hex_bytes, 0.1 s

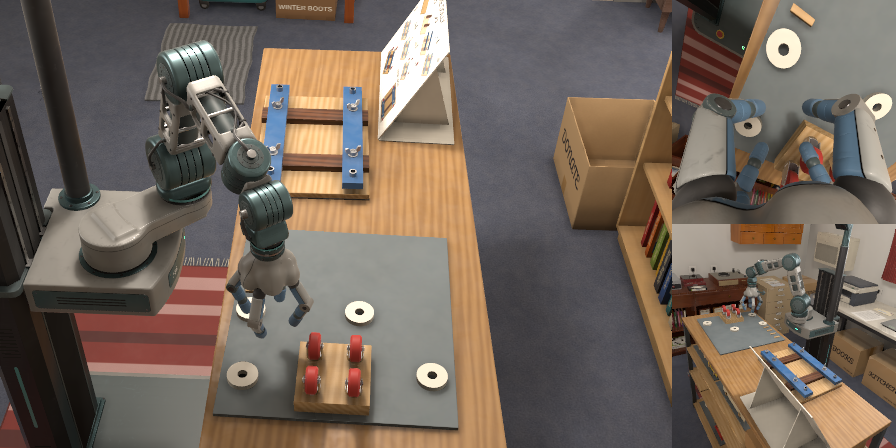R -93 1199 1095, 0 100 1, 95 0 -31, 72, tips 0 -45 157, 45 0 158, 0 45 158, -46 0 157. Base. Camera 1308, 2 67 75, 100 -2 0

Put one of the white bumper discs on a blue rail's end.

6E47B28698008008008CC800800800800800800800800800800800800800800800
